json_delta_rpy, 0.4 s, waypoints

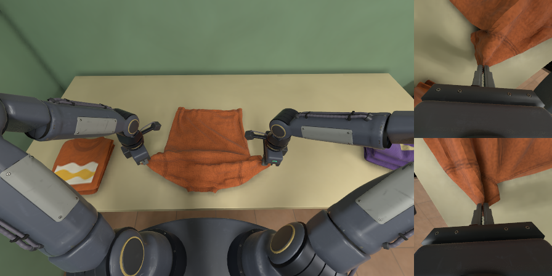R 377 -220 60, 0 1 -100, 99 -13 0, 4. L 383 238 61, 0 0 -100, -84 -54 0, 4. Base. Head 0 54. Camera 45 0 680, 58 0 -81, 0 -100 0

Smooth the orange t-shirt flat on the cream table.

{"right": {"position": {"x": -5.3, "y": -1.8, "z": 0.0}, "rotation": {"roll": 0.0, "pitch": 0.1, "yaw": -0.7}, "grip": 0.00}, "left": {"position": {"x": -7.1, "y": 0.9, "z": -0.5}, "rotation": {"roll": 0.0, "pitch": 0.4, "yaw": 2.8}}, "head": {"pan": 0.0, "tilt": -0.1}}
